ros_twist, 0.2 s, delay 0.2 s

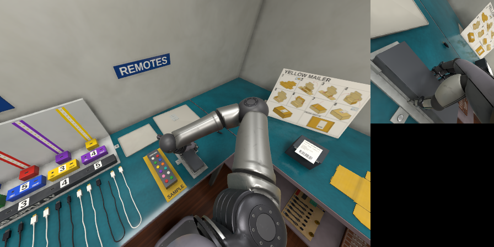R 369 -244 41, 0 1 -100, 3 -100 -1, 51, tips 13 6 105, 18 70 105, 4 70 105, -10 70 102. Base. Head -36 47. Camera 113 -48 591, 55 -40 -73, -59 -81 0

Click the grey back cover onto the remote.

twist: {linear: {x: 0.002, y: 0.000, z: 0.001}, angular: {x: 0.00, y: 0.00, z: 0.00}}
gripper: {position: 0.039}
thumb: {thumb_x: -0.016, thumb_y: -0.232, thumb_z: 0.070}
index: {index_x: 0.003, index_y: 0.134, index_z: 0.029}
middle: {middle_x: -0.001, middle_y: 0.074, middle_z: 0.014}
ring: {ring_x: 0.002, ring_y: 0.033, ring_z: 0.003}
cmd_vel: {linear: {x: 0.000, y: 0.000}, angular: {z: 0.00}}
head: {pan: 0.00, tilt: 0.00}
